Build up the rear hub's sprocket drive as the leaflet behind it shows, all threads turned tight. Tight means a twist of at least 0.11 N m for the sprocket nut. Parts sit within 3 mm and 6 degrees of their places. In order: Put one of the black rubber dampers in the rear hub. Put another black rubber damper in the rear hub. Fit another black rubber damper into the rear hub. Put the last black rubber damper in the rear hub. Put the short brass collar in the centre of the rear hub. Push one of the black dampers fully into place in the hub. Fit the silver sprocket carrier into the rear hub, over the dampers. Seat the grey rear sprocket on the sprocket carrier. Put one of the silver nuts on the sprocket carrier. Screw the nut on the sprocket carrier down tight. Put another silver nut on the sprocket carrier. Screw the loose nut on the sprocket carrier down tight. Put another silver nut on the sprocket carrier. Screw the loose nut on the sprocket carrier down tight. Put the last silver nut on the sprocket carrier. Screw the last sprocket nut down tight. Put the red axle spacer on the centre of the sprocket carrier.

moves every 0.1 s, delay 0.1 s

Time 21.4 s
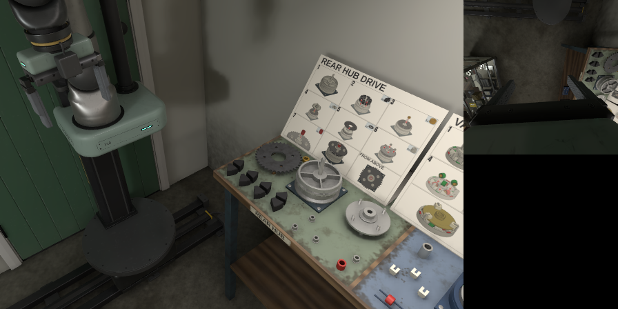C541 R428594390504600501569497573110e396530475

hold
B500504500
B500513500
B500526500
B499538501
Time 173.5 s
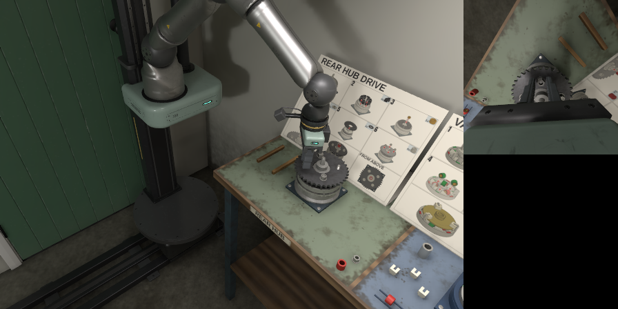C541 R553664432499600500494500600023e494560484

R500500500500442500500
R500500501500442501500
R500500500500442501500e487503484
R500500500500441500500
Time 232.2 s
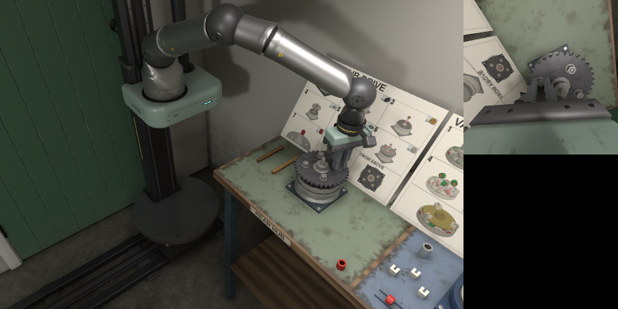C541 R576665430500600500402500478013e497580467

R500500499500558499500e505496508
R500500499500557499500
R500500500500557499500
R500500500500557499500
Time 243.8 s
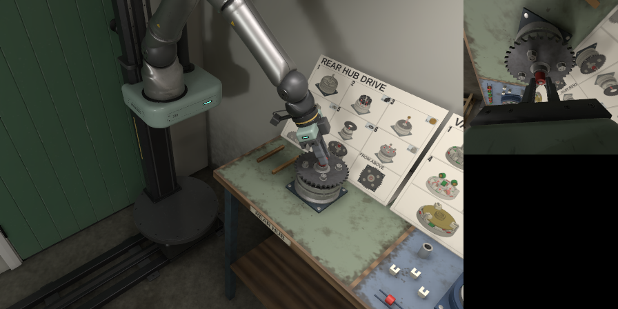C541 R566659431547586482535501594020e479552480

R499501500500500500508
hold
hold
R501497500
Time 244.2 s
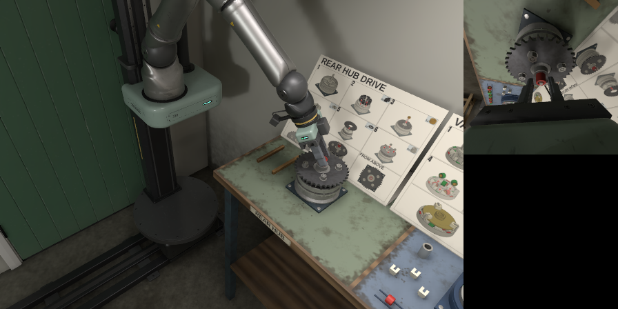C541 R566660431547586482535500594030e479552480

R501491500
R500482500
R499471500
R495462504500500500540
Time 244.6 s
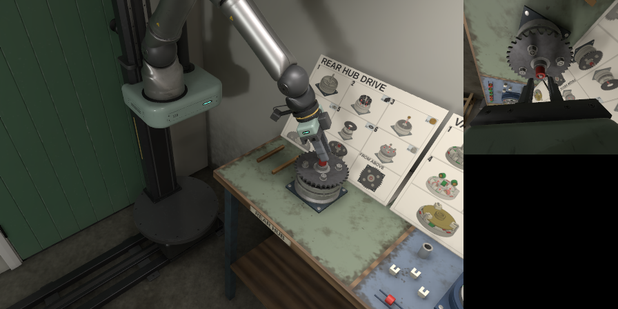C541 R566654431547587482535500594028e478550482

R488458511500500501540
R481462515500500501531
R477471518
R479481516
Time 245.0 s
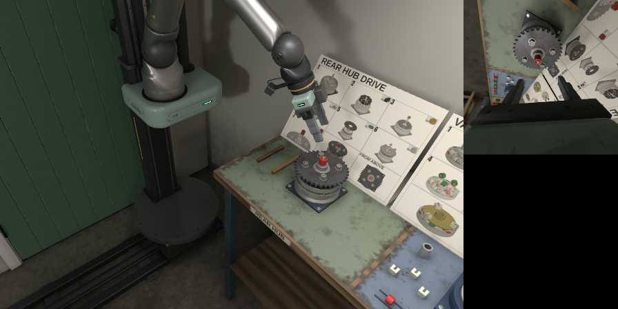C541 R560637435546587482535501594070e470542491

R486488512
R493495506
hold
R500500500
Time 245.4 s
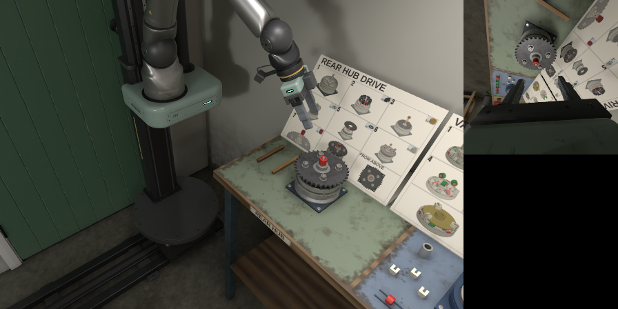C541 R554632440546587482535501594070e464537498

hold
hold
hold
hold
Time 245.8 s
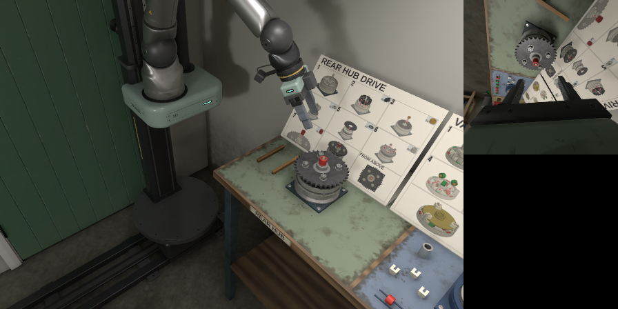C541 R554632440546587482535501594070e464537498

hold
hold
hold
hold
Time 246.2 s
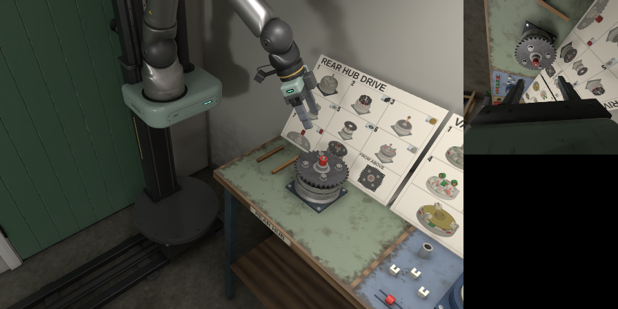C541 R554632440546587482535501594070e464537498

done
